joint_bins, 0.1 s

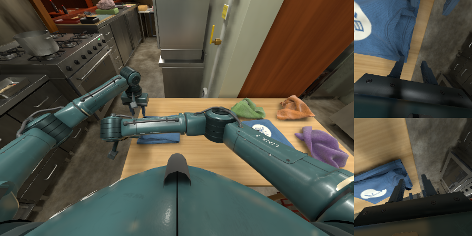R joints 66 -17 -92 79 34 -87 99, 413 205 870, 53 12 -84, -1 99 14, 43. L joints 61 29 -60 80 58 -102 41, 533 202 868, 0 9 -100, 0 100 9, 44. Torso joints 391. Base. Head 0 49. Camera 108 0 1316, 66 0 -75, 0 -100 0

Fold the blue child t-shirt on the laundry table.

128 128 127 128 129 124 127 108 128 126 129 127 128 129 129 110 128 128 128 128 128 128
